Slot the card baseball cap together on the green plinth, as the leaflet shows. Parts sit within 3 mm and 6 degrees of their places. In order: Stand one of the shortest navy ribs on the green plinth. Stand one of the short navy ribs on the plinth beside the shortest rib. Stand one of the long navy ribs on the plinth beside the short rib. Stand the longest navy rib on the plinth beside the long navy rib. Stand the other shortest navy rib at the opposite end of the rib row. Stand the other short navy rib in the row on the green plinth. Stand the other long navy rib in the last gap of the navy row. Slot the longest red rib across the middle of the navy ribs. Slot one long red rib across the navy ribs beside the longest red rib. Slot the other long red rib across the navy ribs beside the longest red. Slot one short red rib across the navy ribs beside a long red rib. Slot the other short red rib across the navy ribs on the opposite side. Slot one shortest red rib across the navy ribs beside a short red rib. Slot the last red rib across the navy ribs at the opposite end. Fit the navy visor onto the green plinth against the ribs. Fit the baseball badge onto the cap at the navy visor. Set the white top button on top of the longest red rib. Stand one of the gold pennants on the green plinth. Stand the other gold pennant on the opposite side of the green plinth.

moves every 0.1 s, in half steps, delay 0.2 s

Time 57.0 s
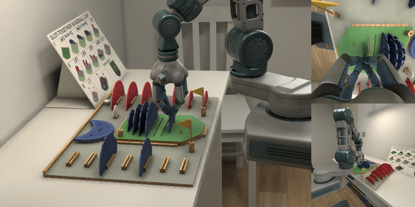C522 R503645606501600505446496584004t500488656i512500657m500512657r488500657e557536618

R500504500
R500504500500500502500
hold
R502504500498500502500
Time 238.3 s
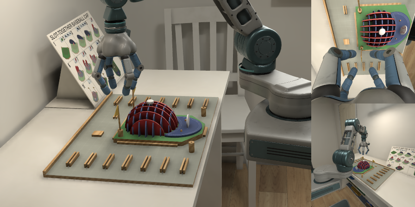C522 R468618594499600496551497414059t500461657i539500657m500539658r461500657e538544617

R528474494
R516488497
hold
hold
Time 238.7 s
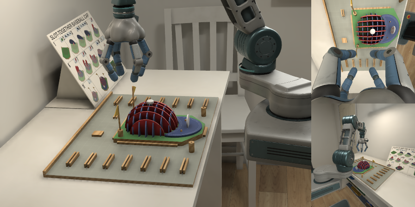C522 R474610593499600496551497414060t500460657i539500657m500539658r461500657e543542618

hold
hold
hold
hold
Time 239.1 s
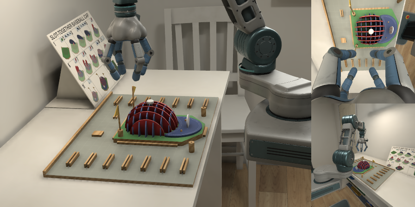C522 R474610593499600496551497414060t500460657i539500657m500539658r461500657e543542618

hold
hold
hold
hold
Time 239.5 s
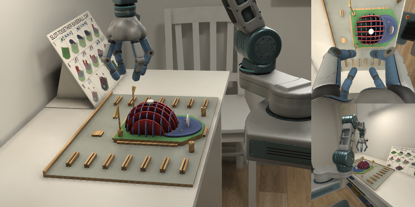C522 R474610593499600496551497414060t500460657i539500657m500539658r461500657e543542618

hold
hold
hold
hold
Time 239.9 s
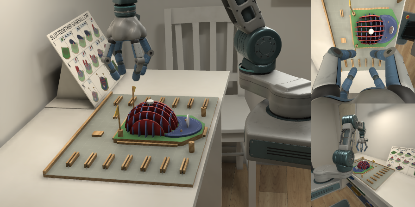C522 R474610593499600496551497414060t500460657i539500657m500539658r461500657e543542618

done
